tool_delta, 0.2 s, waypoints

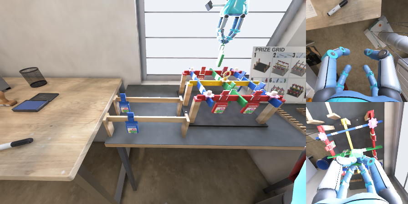R 286 76 501, 0 100 -2, 86 1 51, 7, tips 0 -10 122, 9 0 123, 0 10 123, -9 0 123. L -393 58 11, 0 100 0, 82 0 58, 48, tips 0 31 123, 31 0 123, 0 -31 123, -31 0 123. Base. Head -32 38. Camera 1140, 0 62 79, 100 0 0

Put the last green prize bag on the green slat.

R489549522500500480493t500512492i477500485m500478486r523500485 L500500500500500500499t500500500i500500501m500500500r500500500
